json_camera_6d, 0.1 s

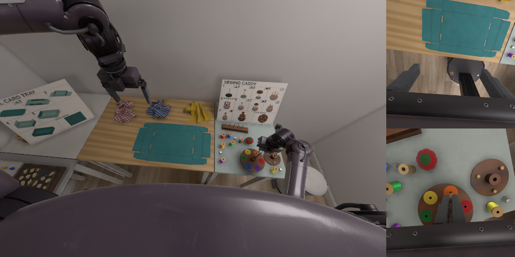R 404 119 755, 6 38 92, 94 29 -19, 5. L -229 -112 489, 0 52 85, 100 4 -3, 110. Base. Camera 822, 0 -52 -85
{"right": {"position": [0.404, 0.119, 0.755], "rotation": [0.340, -0.879, 0.335, 0.938, 0.293, -0.185], "gripper": 0.005}, "left": {"position": [-0.229, -0.112, 0.489], "rotation": [0.048, -0.851, 0.523, 0.999, 0.040, -0.025], "gripper": 0.110}, "base": [0.000, 0.000, 0.000]}

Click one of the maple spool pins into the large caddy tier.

{"right": {"position": [0.404, 0.122, 0.760], "rotation": [0.341, -0.879, 0.334, 0.938, 0.293, -0.185], "gripper": 0.000}, "left": {"position": [-0.229, -0.111, 0.489], "rotation": [0.048, -0.851, 0.523, 0.999, 0.040, -0.026], "gripper": 0.110}, "base": [0.000, 0.000, 0.000]}
